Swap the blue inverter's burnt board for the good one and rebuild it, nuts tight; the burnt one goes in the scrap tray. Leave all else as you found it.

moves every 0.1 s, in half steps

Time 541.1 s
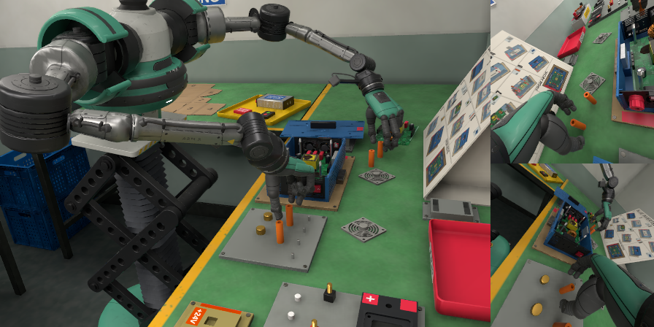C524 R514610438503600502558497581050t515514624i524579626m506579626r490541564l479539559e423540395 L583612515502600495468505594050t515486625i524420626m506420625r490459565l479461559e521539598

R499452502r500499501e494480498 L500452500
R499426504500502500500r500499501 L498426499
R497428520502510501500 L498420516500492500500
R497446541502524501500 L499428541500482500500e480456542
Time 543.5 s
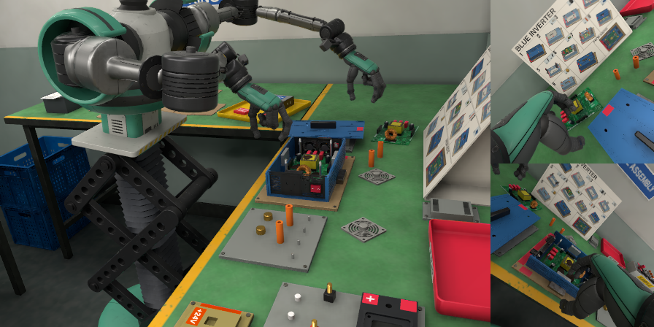C524 R509595504501600500594499465050t515514624i524579626m506579626r490540566l479539559e476541427 L584594563500600500415500553050t515486625i524420626m506420625r490459566l478461559e499529629

R499500504500502500500
hold
hold
hold
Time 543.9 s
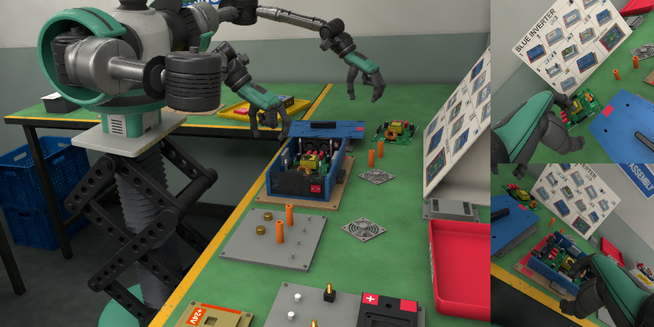C524 R509595504501600500593499464050t515514624i524579626m506579626r490540566l479539559e476541428 L584594563500600500415500553050t515486625i524420626m506420625r490459566l478461559e499529629

B505500500
B513500500
B523499500
B530499500
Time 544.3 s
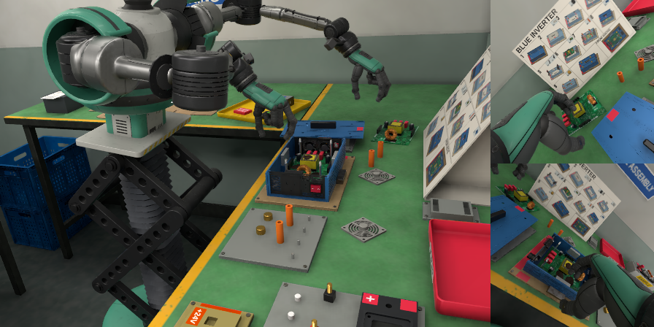C524 R514595502501600500594499465050t515514624i524579626m506579626r490540566l479539559e481541426 L589594561501600500415501553050t515486625i524420626m506420625r490459566l478461559e503529627

B535499500
B536500500
B534500501
B530500501
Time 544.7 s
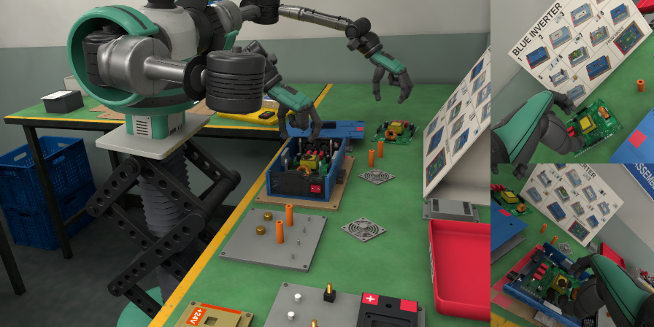C524 R529595497500600500594500465050t515514624i524579626m506579626r490540566l479539559e494541421 L603594556500600500415500553050t515486625i524420626m506420625r490459566l478461559e516529622

B523499500
B514499500
hold
hold
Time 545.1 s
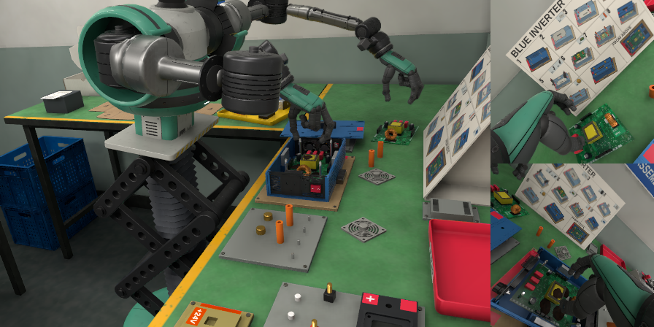C524 R533595495500600500594500465050t515514624i524579626m506579626r490540566l479539559e500541419 L607594553500600500415500553050t515486625i524420626m506420625r490459566l478461559e522529620

hold
hold
hold
hold
